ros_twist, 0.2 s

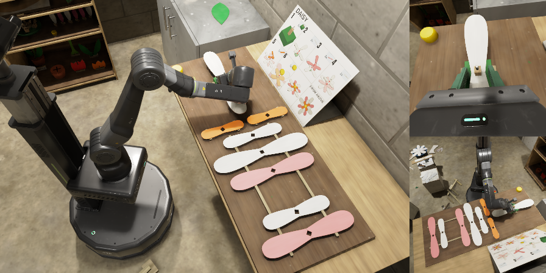R 495 360 878, -34 61 -72, 87 49 0, 48. Base. Camera 541 -619 1873, -7 56 -83, 99 14 1

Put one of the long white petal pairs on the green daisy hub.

twist: {linear: {x: 0.015, y: -0.024, z: 0.059}, angular: {x: 0.00, y: 0.00, z: 0.00}}
gripper: {position: 0.052}
cmd_vel: {linear: {x: 0.000, y: 0.000}, angular: {z: 0.00}}
